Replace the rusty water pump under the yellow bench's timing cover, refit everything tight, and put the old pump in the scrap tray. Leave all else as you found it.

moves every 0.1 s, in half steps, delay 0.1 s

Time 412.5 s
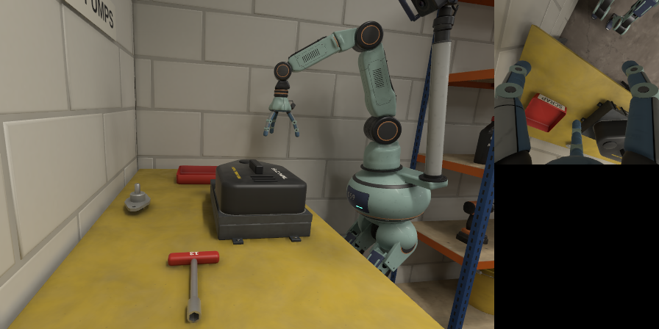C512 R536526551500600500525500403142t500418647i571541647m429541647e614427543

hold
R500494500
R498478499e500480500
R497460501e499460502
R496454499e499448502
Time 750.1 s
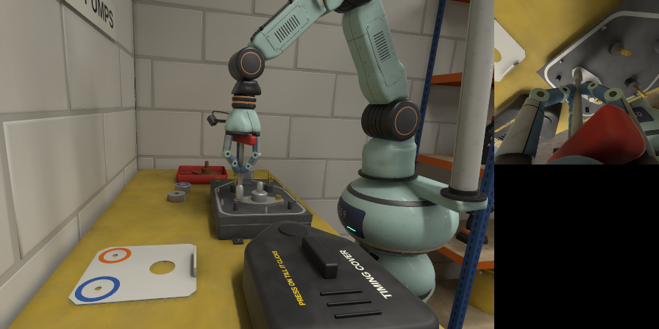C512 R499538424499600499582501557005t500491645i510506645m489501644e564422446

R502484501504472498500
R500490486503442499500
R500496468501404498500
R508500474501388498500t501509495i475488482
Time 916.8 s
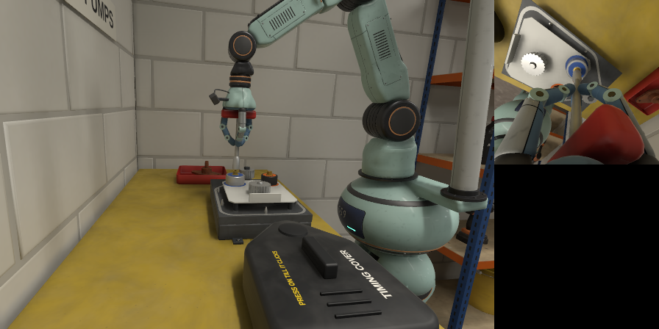C512 R495525448500600501454499589006t500489645i509505645m490505646e570418454

R499498502501386498500t498517490
R499498502501388498500t498517490
R500500500498388499500t498517490
R500500500498386499500t498517490
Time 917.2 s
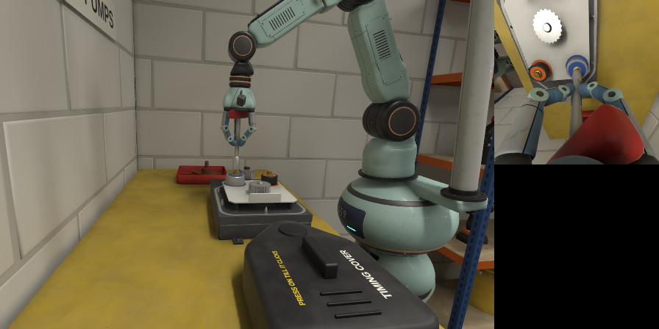C512 R495525448500600501403500522006t500489645i509505645m490505646e570418454

R499498502500386500500t498517490
R499498502500386500500t498517490
R500498500500386500500t498517490
R500500500500386500500t498517490
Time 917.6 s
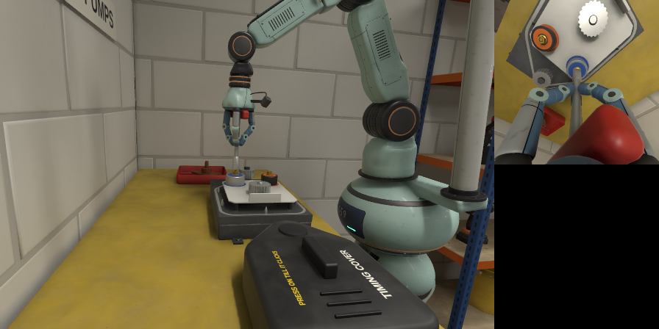C512 R495525448500600500419500441006t500489645i509505645m490505646e569418454

R500500500502386501500t498517490i481491487
R498500499502386501500t498517490
R498498499501386498500t498517490
R498498499501386498500t498517490
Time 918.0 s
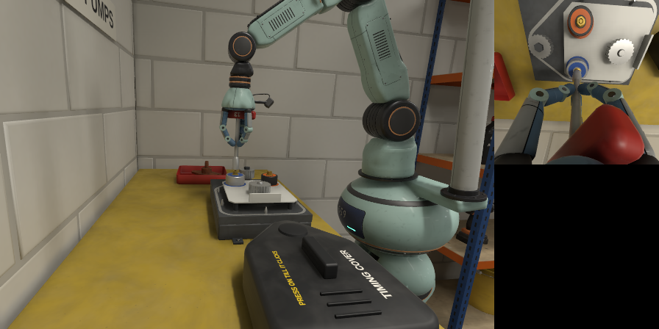C512 R495525448500600501493501400006t500489645i509505645m490505646e569418454

R500498500500386500500t498517490
R501500498500388500500t498517490
R501500498500396500500t498517490
R500498500500434500500t498517490
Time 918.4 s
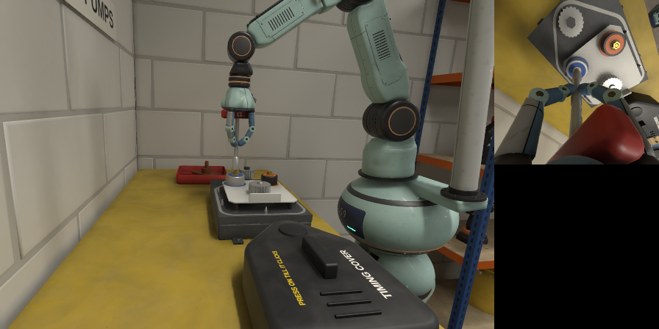C512 R495525448500600501571500429006t500489645i509505645m490505646e569418454

R500498500500476500500t498517490
Rt498517490
Rt498517490
Rt498517490
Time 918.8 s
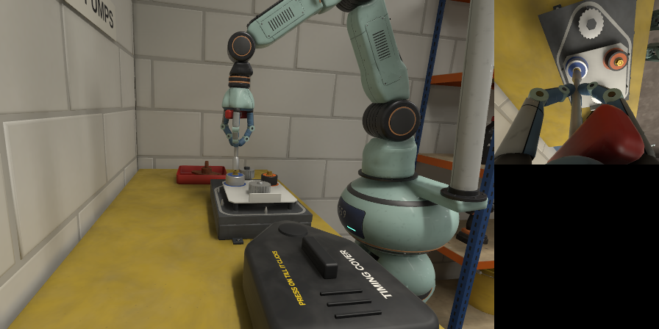C512 R495525448500600501583500445006t500489645i509505645m490505646e569418454

R500502500t498517490
R500506500t498517490
R499508502t498517490
R499508502t498517490
R500506500t498517490
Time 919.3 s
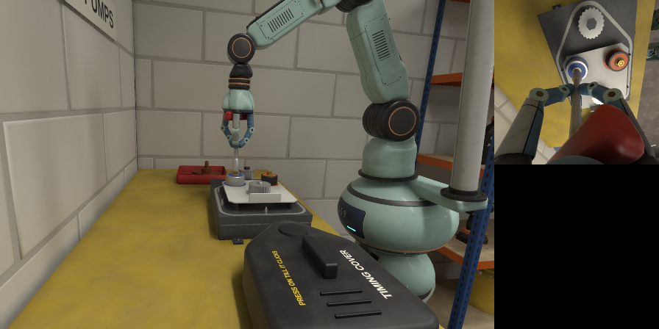C512 R495527448500600501583500445006t500489645i509505645m490505646e568418454

R500506500t498517490
Rt498517490
Rt498517490
Rt498517490
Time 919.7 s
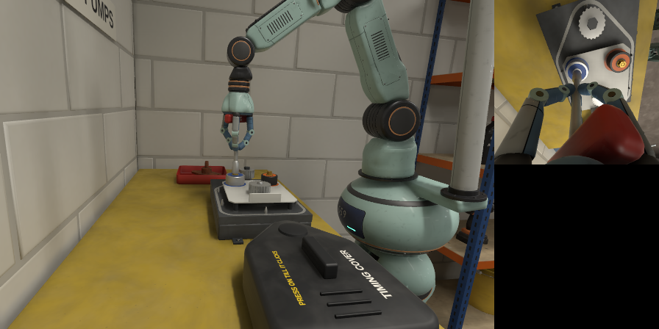C512 R495528448500600501583500445006t500489645i509505645m490505646e568419454

Rt498517490
R500498500500508500500t498517490
R502500501500546500500t498517490
R502500501500586500500t498517490
R502500501500604500500t498517490m520487485
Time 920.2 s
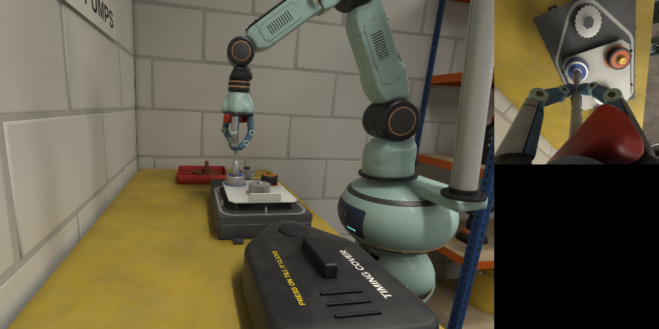C512 R495528448500600500567500426006t500489645i509505645m490505646e568419454

R502500501500608500500t498517490m521487484
R502500501500610500500t498517490
R502500501500610500500t498517490
R500502500500608500500t498516490
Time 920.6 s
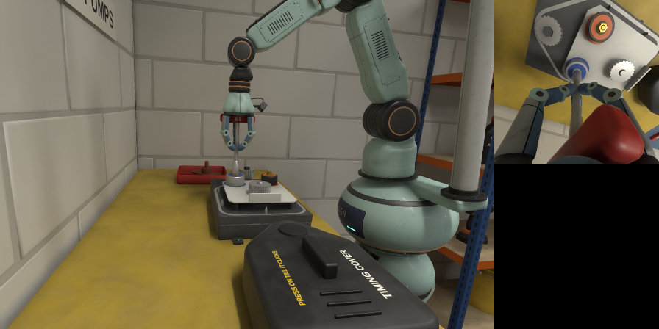C512 R495528448500600500492500400006t500489645i509505645m490505646e568419454

R500504500500610500500t498516490
R500506500500608500500t498516490m521486484
R500506500500610500500t498516491
R500506500500608500500t498516491
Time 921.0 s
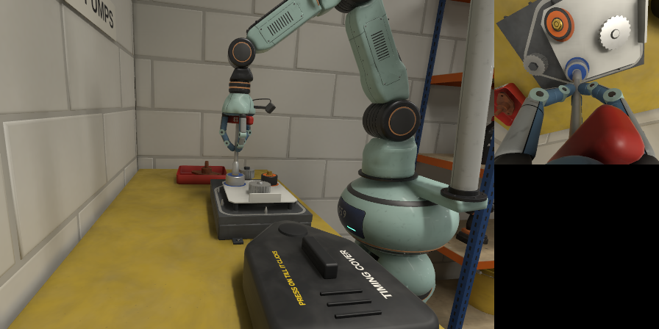C512 R495529448500600500428500431006t500489645i510505645m490505646e568419454

R500508500500610500500t498516491
R500508500500608500500t498516490m521486483
R500508500500608500500t498516490
R500508500500610500500t498516490m521486484
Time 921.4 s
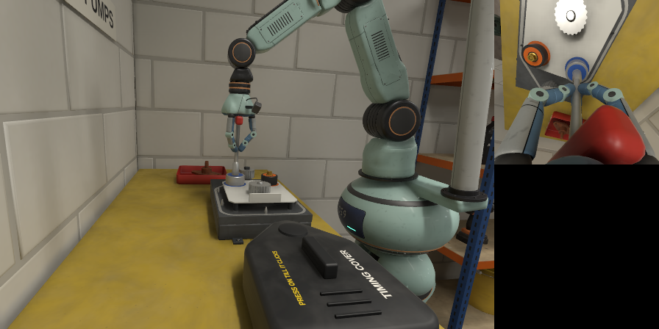C512 R495529448500600501401500517006t500489645i510505645m491505646e567419454

R500508500500608500500t498517490m520487485
R500508500500608500500t498517490
R500508500500602500500t498517490i480492487
R499508502500564500500t498517491m519487486
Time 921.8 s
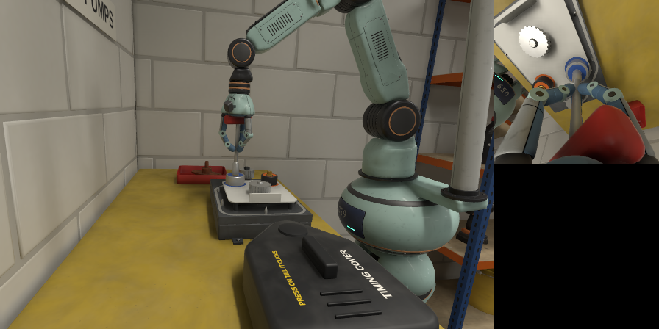C512 R495529448501600500445500584006t500489645i510505645m491505646e567419454

Rt498517490
R502508501502504501500t498517490
Rt498517490m518487486
Rt498517490
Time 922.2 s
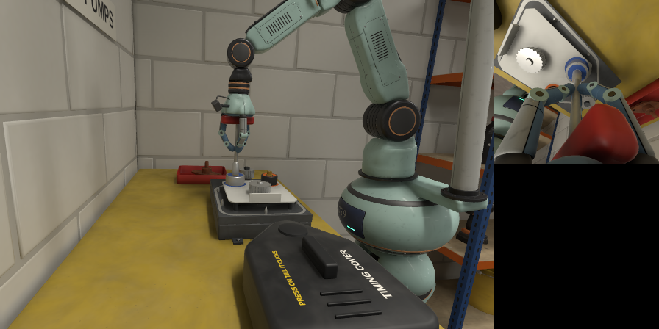C512 R495529448501600500461500592006t500489646i510505645m491505646e567419454

R502506501502498501500t498517490
R502502501502478501500t498517490m518487487
R502496501502460501500t498517490
R502490501502468501500t498517490m521485484
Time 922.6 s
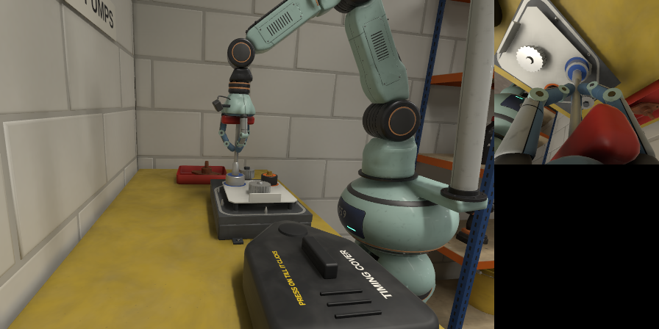C512 R495529448501600500454500589006t500489646i510505645m491505646e567419454

R500482500t498517490m522485483
R500480500t498517490
R499484502t498517490m521486484
R499490502t498517490m520486485
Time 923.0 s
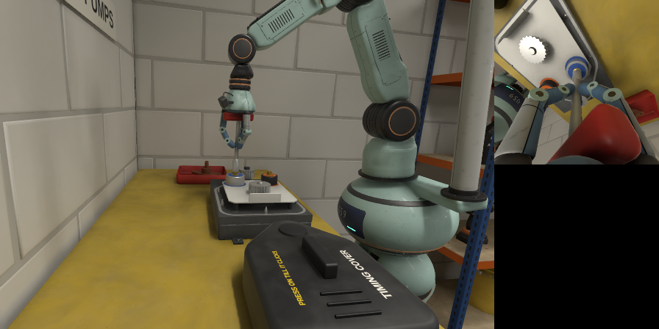C512 R495526448500600500442500582006t500489646i510505645m490505646e569418454

R500496500t498517490
Rt498517490m520486484
Rt498517490
R500496500500498500500t498517490
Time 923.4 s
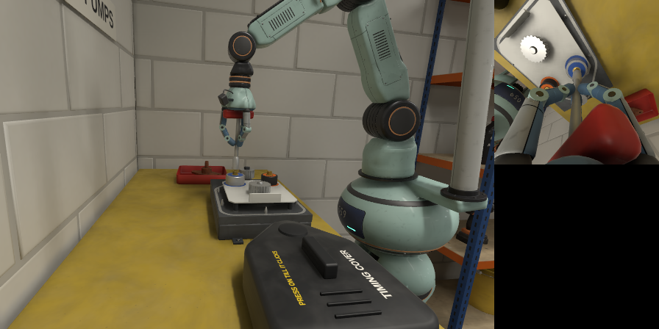C512 R495525448500600501443500582006t500489645i510505645m490505646e570418454

R500474500500482500500t498517490
R498448499500462500500t498517490
R487424487500436500500t498517490
R467416470501412498500t498517490
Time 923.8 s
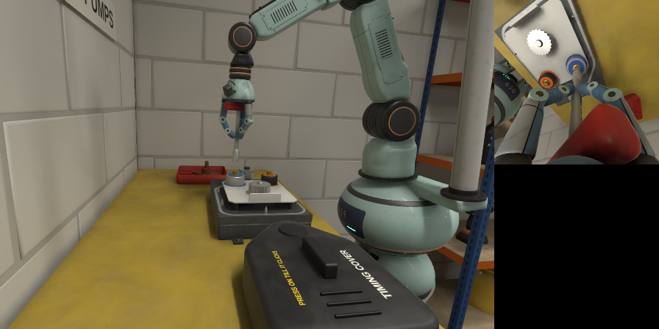C512 R495517447500600500427500568006t500489645i510505645m490505646e572417454

R438442445501404498500t498517490
R413478426501406498500t498517490
R401496415500406500500t498517490
R402502413500408500500t498517490
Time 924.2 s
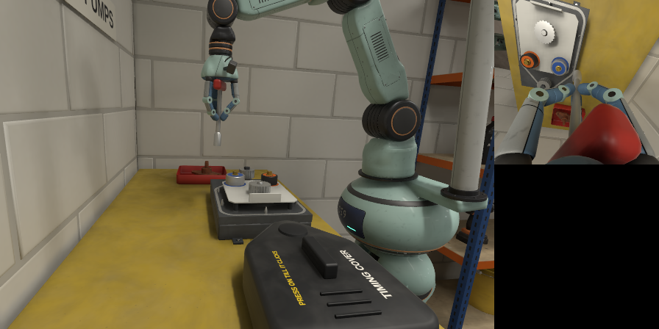C512 R477507432501600501400501495006t500489645i510505645m490505646e559424448

R404504414500408500500t498517490
R407512419499406502500t498517490
R427548437499400502500t498517490
R452586460500398500500t498517490
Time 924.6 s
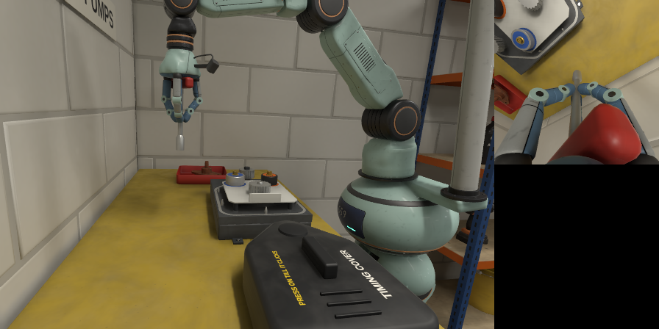C512 R457512415500600502429501429006t500489645i510505645m490505646e540441439

R478610483500402500500t498517490
R493624495499406502500t498517490
R500630500499410502500t498517490
R502626501502414501500t498517490
